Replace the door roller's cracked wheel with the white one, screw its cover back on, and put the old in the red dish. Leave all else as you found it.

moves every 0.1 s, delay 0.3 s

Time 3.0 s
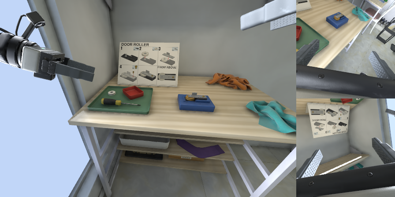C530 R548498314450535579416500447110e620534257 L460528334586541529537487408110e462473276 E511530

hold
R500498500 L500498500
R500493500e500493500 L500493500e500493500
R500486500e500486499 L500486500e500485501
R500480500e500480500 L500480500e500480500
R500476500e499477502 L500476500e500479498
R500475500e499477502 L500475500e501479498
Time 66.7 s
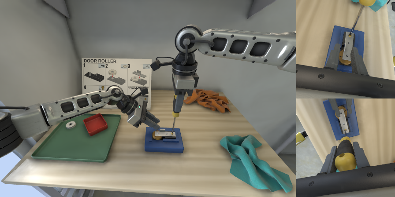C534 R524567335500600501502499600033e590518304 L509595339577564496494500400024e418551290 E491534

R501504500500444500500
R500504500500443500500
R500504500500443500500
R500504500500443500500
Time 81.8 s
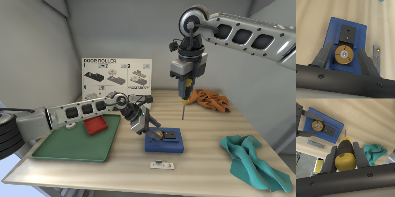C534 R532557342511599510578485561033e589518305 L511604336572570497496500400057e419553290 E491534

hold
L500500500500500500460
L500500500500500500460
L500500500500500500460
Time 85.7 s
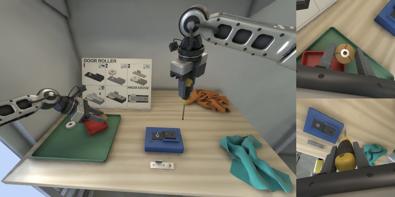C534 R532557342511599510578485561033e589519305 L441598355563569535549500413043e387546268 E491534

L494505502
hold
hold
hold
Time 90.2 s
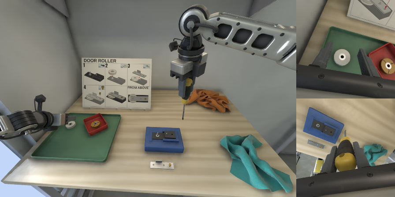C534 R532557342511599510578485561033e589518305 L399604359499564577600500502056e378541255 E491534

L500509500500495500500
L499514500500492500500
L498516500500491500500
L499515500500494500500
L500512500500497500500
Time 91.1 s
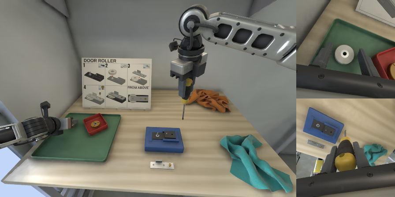C534 R532557342511599510578485561033e589518305 L399613359488564576599500515056e380548257 E491534

L500500500500500500460
L500500500500500500460
L500500499500500500460
L500500499500500500490
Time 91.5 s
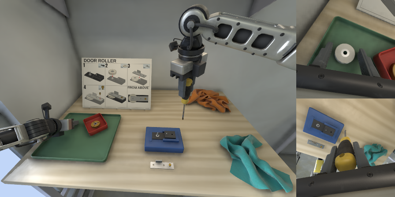C534 R532557342511599510578485561033e589518305 L399614360488564576599500515054e380549257 E491534

L500500500500500500490
L500500500500500500490
hold
hold
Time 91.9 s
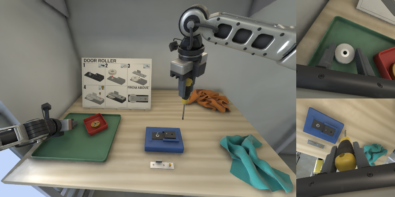C534 R532557342511599510578485561033e589518305 L399614359488564576599500515043e380549257 E491534

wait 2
L500496500
L500491500
L500482500e497488498
L502476500500501500500e497486499
L508475500499503500500e497486498
L515479500498506500500e498488499
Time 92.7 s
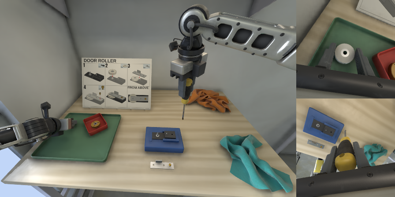C534 R532557342511599510578485561033e589518305 L399611359488564576599500515043e379546256 E491534

L526484500497511500500e501486505
L536490499496514500500
L541492499496516501500
L543493499495518501500
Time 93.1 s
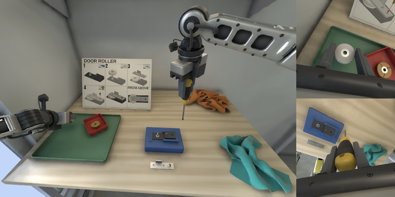C534 R532558342511599510578485561033e589519305 L404602359493566575600500509043e379541257 E491534

L544494498495519500500
L544495497496518500500e509489515
L544496495498518500500e509491514
Re501498499 L544496494499519500500e510493513
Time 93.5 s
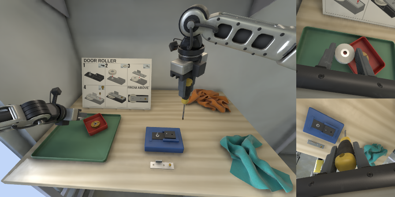C534 R532557342511599510578485561033e589518305 L422598359511571570599501483043e382536262 E491534

L544497493499519500500e511495514
L544497493499518500500
L543496492500518500500
L543498491500519500500
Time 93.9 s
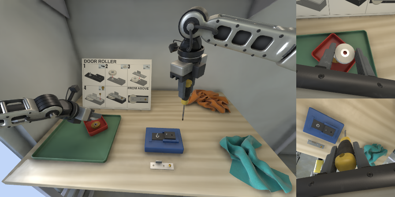C534 R532558342511599510578485561033e589518305 L441597357529573562590500457043e386533268 E491534

L542498490500519499500
L541499490500519499500
L540499489500519500500
L540499488500518500500
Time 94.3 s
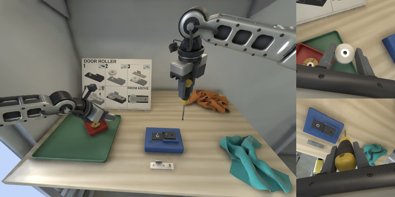C534 R532558342511599510578485561033e589518305 L460596354545573551574500433043e391535274 E491534

L539499488500518500500
L538500488501519499500
L537501487501519498500
L536501486501518497500
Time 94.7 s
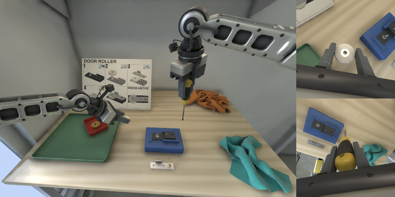C534 R532558342511599510578485561033e589518305 L478596349558573536553500415043e398538280 E491534

L534501487501518496500
L533502487501518495500
L532503486501517495500
L531503487501517495500
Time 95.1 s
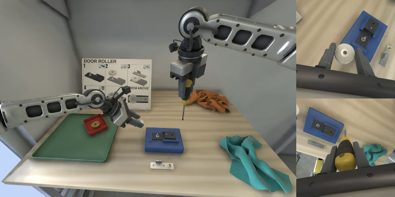C534 R532558342511599510578485561033e589518305 L492596344567571521531500405043e404543284 E491534

L524505490501514496500
L517508493501509498500
L508508496500504499500
L502507498
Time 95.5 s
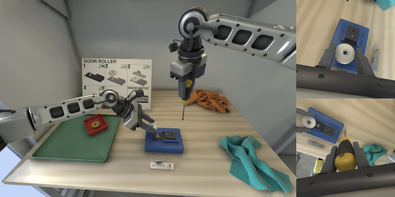C534 R532558342511599510578485561033e589518305 L506597338575566503504500400043e413551287 E491534

L499505500
hold
hold
hold
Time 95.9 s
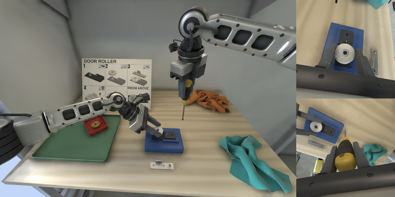C534 R532558342511599510578485561033e589518305 L511600336577564497496500400043e417555288 E491534

L500500500
L501501500
L501503500
L500505499
L500506499
L500508500
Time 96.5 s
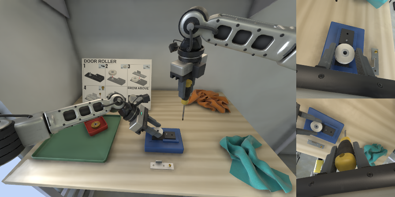C534 R532558342511599510578485561033e589518305 L511601336577564497496500400043e418556288 E491534

L500509500
L500509500
L500507500
L500504500
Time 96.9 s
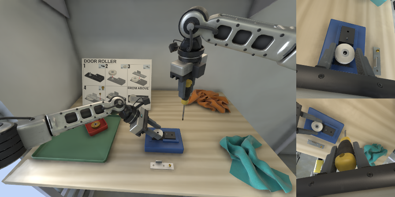C534 R532558342511599510578485561033e589518305 L511604336577564497496500400043e418557288 E491534

hold
hold
L500501500500500500514
hold
hold
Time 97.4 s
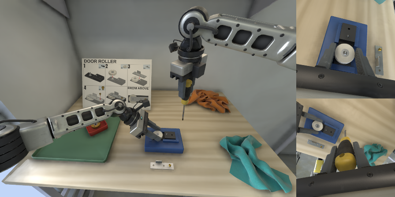C534 R532558342511599510578485561033e589518305 L511606336577564497496500400043e419558288 E491534

hold
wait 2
L500495500
L500490500
L500484497
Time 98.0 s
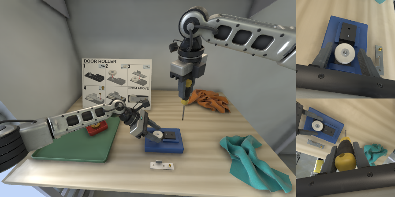C534 R532558342511599510578485561033e589518305 L511607336577564497496500400057e419559288 E491534

L500482492500500500466e490485501
L500486480e485487498
L500493470e481491494
L499497463
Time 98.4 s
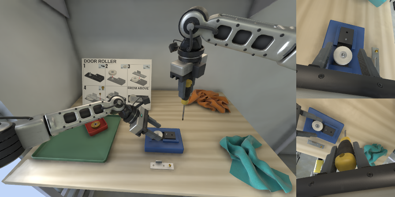C534 R532558342511599510578485561033e589518305 L511601335577564497496500400057e417556288 E491534

L499500461
L500504466
L500509474
L500515485
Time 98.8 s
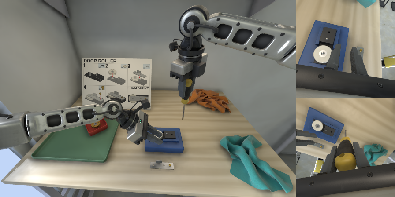C534 R532557342511599510578485561033e589518305 L511598320577564497496500400023e408550285 E491534

L500520493
L500517497
L500511499
hold
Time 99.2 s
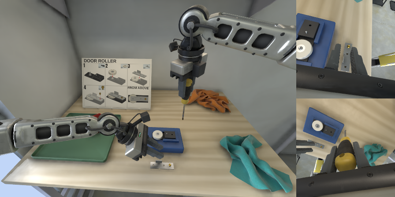C534 R532557342511599510578485561033e589518305 L511604312577564497496500400023e406552283 E491534

hold
hold
L501507500500500501497
L501514500
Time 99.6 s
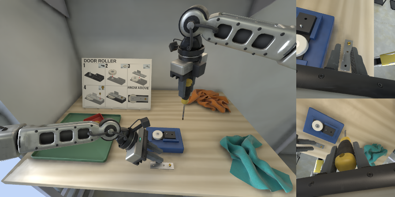C534 R532557342511599510578485561033e589518305 L511607312577564497496500400023e406554283 E491534

L501516500
L500513500
L500509500
L500506500
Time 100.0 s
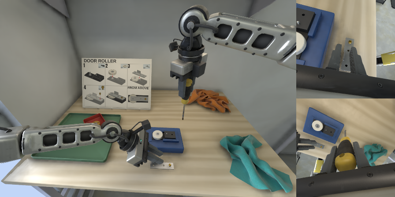C534 R532557342511599510578485561033e589518305 L511611312576565497496500400020e407556283 E491534

hold
hold
L500500500500499500481
hold
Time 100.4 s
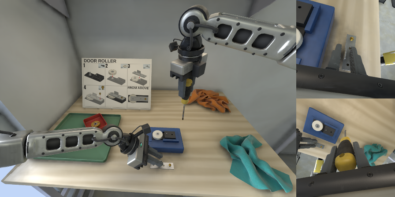C534 R532557342511599510578485561033e589518305 L511614312576565497496500400020e408558282 E491534

hold
hold
hold
hold
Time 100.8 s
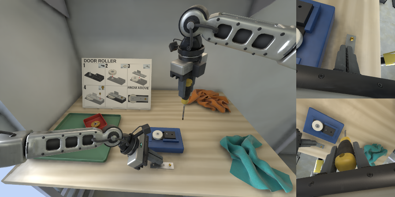C534 R532557342511599510578485561033e589518305 L511614312576565497497500400002e408558282 E491534

L500495500
L500490500
L500481500
L500474500
L500470502
L501471505
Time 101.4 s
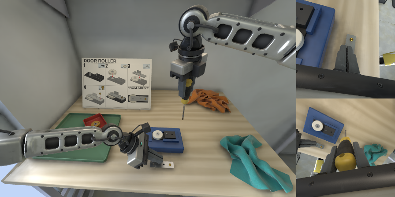C534 R532557342511599510578485561033e589518305 L511612312576565497497500400002e407557283 E491534

L503476512500501499500
L504483520
L506491529
L507496536
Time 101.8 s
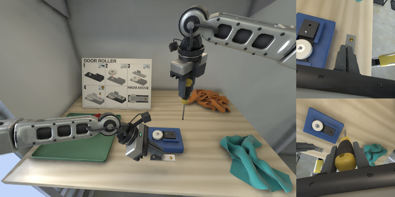C534 R532557342511599510578485561033e589518305 L512599313576565497497500400002e406550284 E491534

L508499539
L507500538
L505503530501500500500
L503506519
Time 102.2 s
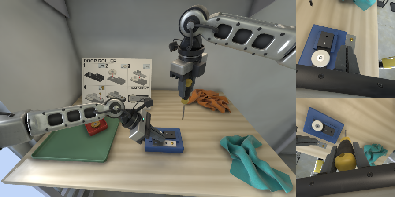C534 R532557342511599510578485561033e589518305 L514595325577564497496500400002e412551287 E491534

L502507509
L501506503
hold
hold
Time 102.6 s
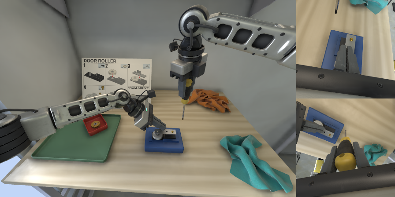C534 R532557342511599510578485561033e589518305 L516597338577564497495500400002e422554291 E491534

hold
hold
L500501500
L500502500
L500503500
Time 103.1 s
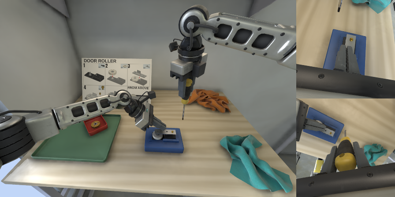C534 R532557342511599510578485561033e589518305 L516598339577564497496501400002e423554290 E491534

L500504500
L500505499
L500505499
L500505500
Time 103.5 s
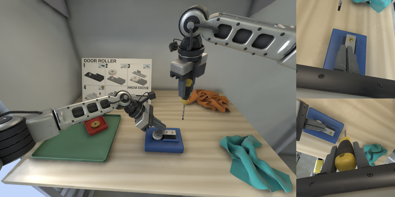C534 R532557342511599510578485561033e589518305 L516600339577564497496501400002e423555290 E491534

L500504501
L500503500
hold
hold
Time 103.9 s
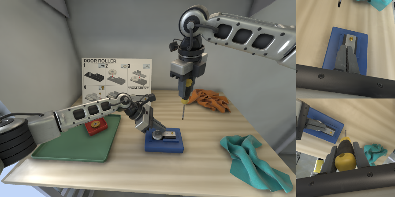C534 R532557342511599510578485561033e589518305 L516602339577564497496500400002e423556290 E491534

L500501500500500501520
hold
hold
hold
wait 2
